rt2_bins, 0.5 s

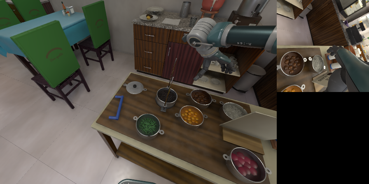R 565 -273 255, -24 -15 -96, 43 -90 3, 96, tips 15 -32 110, 22 125 110, 4 126 112, -12 127 108, -29 120 90. Base. Head 7 49. Camera 132 6 602, 65 8 -75, 12 -99 0

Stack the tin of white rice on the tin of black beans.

0 112 38 97 141 129 132 0 128 128 128 128 128 128 128 128 128 128 128 128 128 128 128 128 128 128 128 128
